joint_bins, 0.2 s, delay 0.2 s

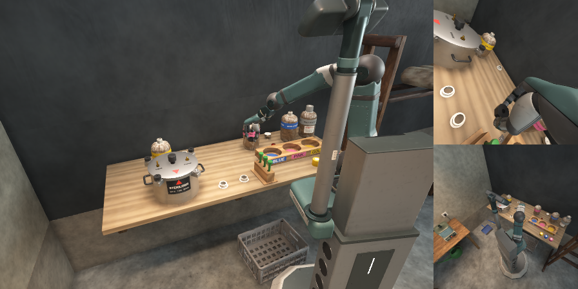R joints -40 -2 125 20 0, 400 307 225, 0 0 -100, 76 65 0, 15, tips 15 26 124, 15 66 125, 6 45 63. Torso joints 570. Base. Camera -665 557 762, 88 -6 -46, -9 -99 -4

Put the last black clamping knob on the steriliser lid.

109 139 114 130 129 1 128 128 128 128 128 128 128 128 128 128 128 128 128
